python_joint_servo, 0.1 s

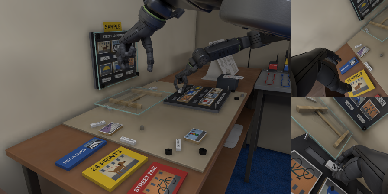R joints 71 57 -91 95 50 -46 50, 581 -275 59, -1 0 -100, 100 8 -1, 12, tips 12 26 104, 20 50 105, 5 51 105, -8 34 48, -18 34 44. L joints 126 78 -112 127 75 -74 54, 462 299 290, 0 0 -100, -100 -6 1, 63, tips 12 -2 105, 20 -77 106, 5 -77 105, -8 -34 55, -18 -33 50. Torso joints 724. Base. Camera 144 754 394, 51 -80 -32, -84 -54 -2
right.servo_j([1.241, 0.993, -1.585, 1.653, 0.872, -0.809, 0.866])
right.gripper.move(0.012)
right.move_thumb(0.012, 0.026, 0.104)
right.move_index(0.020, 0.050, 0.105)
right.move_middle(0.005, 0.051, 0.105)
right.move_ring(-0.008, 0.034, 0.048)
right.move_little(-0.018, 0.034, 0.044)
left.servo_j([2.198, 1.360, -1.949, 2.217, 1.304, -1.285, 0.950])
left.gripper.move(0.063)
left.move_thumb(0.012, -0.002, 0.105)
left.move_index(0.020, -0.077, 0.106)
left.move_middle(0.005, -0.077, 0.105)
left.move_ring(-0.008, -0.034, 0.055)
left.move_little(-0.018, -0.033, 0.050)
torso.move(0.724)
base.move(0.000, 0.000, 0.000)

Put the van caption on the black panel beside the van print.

right.servo_j([1.219, 1.015, -1.582, 1.572, 0.897, -0.746, 0.813])
right.gripper.move(0.000)
right.move_thumb(0.014, 0.038, 0.100)
right.move_index(0.019, 0.044, 0.104)
right.move_middle(0.004, 0.046, 0.103)
left.move_index(0.020, -0.078, 0.106)
left.move_little(-0.018, -0.033, 0.049)
